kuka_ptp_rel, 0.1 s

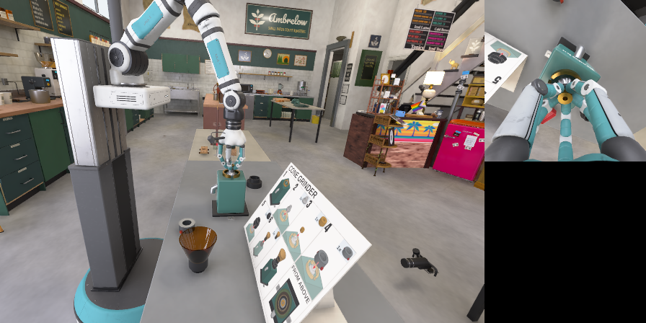R joints 21 43 114 0 23 -94, 497 -164 202, 0 0 -100, 28 96 0, 19, tips 0 -17 147, 15 -6 147, 10 14 146, -10 16 146, -17 -4 147. Torso joints 871. Base. Camera 497 -1013 521, 5 94 -33, 100 -3 6

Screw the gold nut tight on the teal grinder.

PTP_REL {A1 -0.01, A2 -0.01, A3 0.01, A4 -0.09, A5 0.02, A6 11.36}
GRIP(4.0)
